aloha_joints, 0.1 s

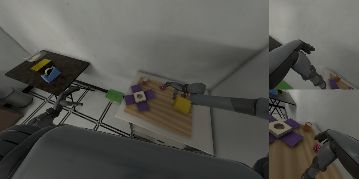R joints 61 68 -106 97 38 3 55, 554 -193 965, -5 24 -97, 81 58 10, 96, tips 17 -19 119, 29 110 122, 6 113 122, -19 113 118. L joints -45 14 27 103 -49 53 141, 324 410 1105, 58 -76 -29, -81 -54 -23, 96, tips 17 13 122, 29 -106 123, 6 -107 125, -18 -107 121. Torso joints 858. Base. Camera 119 13 1599, 54 10 -84, 19 -98 0
[-0.780, 0.253, 0.470, 1.806, -0.852, 0.926, 2.460, 1.00, 0.017, 0.013, 0.122, 0.029, -0.106, 0.123, 0.006, -0.107, 0.125, -0.018, -0.107, 0.121, 1.064, 1.186, -1.847, 1.691, 0.664, 0.045, 0.968, 1.00, 0.017, -0.019, 0.119, 0.029, 0.110, 0.122, 0.006, 0.113, 0.122, -0.019, 0.113, 0.118, 0.858, 0.000, 0.000, 0.000]

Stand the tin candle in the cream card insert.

[-0.781, 0.253, 0.470, 1.808, -0.852, 0.925, 2.461, 1.00, 0.017, 0.013, 0.122, 0.029, -0.106, 0.124, 0.006, -0.107, 0.125, -0.018, -0.107, 0.121, 1.208, 1.211, -2.073, 1.596, 0.667, 0.254, 1.004, 1.00, 0.017, -0.019, 0.119, 0.030, 0.114, 0.120, 0.006, 0.113, 0.122, -0.018, 0.113, 0.118, 0.857, 0.000, 0.000, 0.000]
